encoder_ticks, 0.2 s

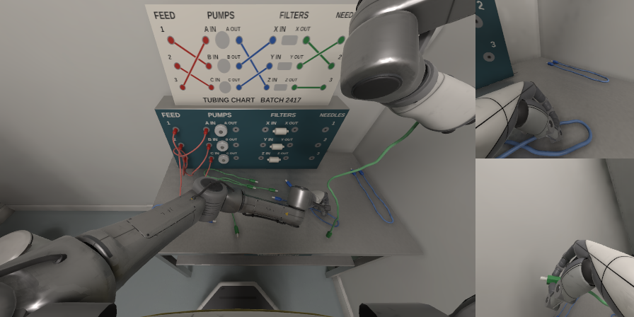R joints 149 67 -133 128 -89 114 49, 433 -392 538, 68 -64 -36, -73 -65 -22, 3, tips 17 37 122, 19 63 124, 7 48 68, -11 46 60. L joints 61 -10 -97 62 23 -25 101, 455 -396 6, -32 -47 -82, -83 56 0, 0, tips 19 -48 121, 20 -58 123, 7 -48 68, -11 -46 60. Torso joints 786. Base. Head 0 46. Camera 134 -2 686, 69 0 -72, 0 -100 0
3740,2814,532,3507,1040,3346,2608,3,17,37,122,19,63,124,7,48,68,-11,46,60,2737,1936,946,2758,2308,1759,3192,0,19,-48,121,20,-58,123,7,-48,68,-11,-46,60,786,0,0,2048,2048,2571

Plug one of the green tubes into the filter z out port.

3740,2815,531,3506,1039,3346,2606,0,21,49,118,21,51,118,7,48,68,-11,46,61,2735,1934,944,2752,2308,1762,3191,0,22,-72,108,25,-34,108,7,-47,69,-11,-46,61,786,0,0,2048,2048,2571
